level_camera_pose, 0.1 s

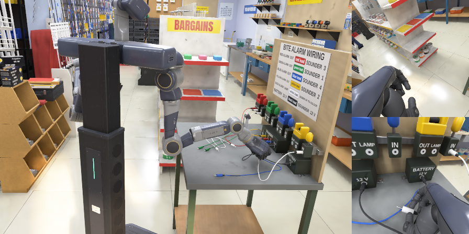R 448 633 1277, 24 87 43, 87 0 -49, 1, tips 18 34 106, 18 57 108, 6 44 67, -10 42 60, -21 40 54. L -427 478 1737, 25 97 -8, -29 -1 -96, 8, tips 18 -31 106, 18 -64 108, 6 -43 74, -10 -40 66, -21 -39 60. Base. Camera 661, 2 33 94, 100 -5 0
R612658569524587543587500451001t500500500i500500500m500500500r500500500l500500500 L393620684525597492471499404008t500500500i500500500m500500500r500500500l500500500 B500500500

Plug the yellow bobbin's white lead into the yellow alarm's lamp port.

R612657569524587543587500451000t500504498i501496498 Lm500499500
